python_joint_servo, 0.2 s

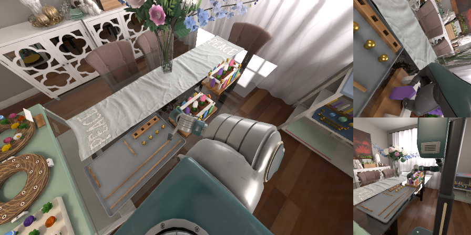R joints -32 34 0 128 -5 -64 24, 334 -311 101, -1 -35 -94, 100 -5 1, 17, tips 16 24 125, 15 68 125, 7 45 63, -10 42 56, -22 41 51. Torso joints 810. Base. Head -46 60. Camera 96 -52 754, 35 -36 -87, -72 -69 0
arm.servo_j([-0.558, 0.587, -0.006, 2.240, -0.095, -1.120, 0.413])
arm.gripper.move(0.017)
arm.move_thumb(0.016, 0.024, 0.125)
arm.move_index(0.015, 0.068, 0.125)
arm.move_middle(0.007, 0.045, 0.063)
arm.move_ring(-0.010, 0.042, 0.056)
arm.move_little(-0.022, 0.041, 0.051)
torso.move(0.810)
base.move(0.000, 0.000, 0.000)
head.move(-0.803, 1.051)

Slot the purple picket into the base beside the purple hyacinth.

arm.servo_j([-0.564, 0.591, 0.001, 2.238, -0.078, -1.109, 0.416])
arm.gripper.move(0.018)
arm.move_thumb(0.016, 0.023, 0.125)
arm.move_index(0.015, 0.069, 0.125)
arm.move_little(-0.021, 0.041, 0.051)
